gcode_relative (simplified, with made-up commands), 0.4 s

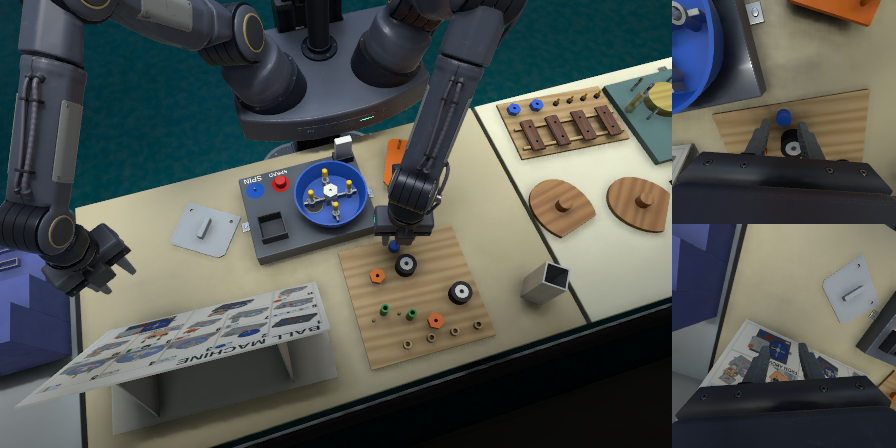R 455 -502 183, 0 0 -100, -49 87 0, 41. L 479 33 58, 0 0 -100, 27 96 0, 39. Base. Camera 781 -185 913, -40 11 -91, 27 96 0

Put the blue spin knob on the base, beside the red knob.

T2 G91 G1 X-0.2 Y0.0 Z-1.1 A0.0 B0.2 C0.2 S39.0
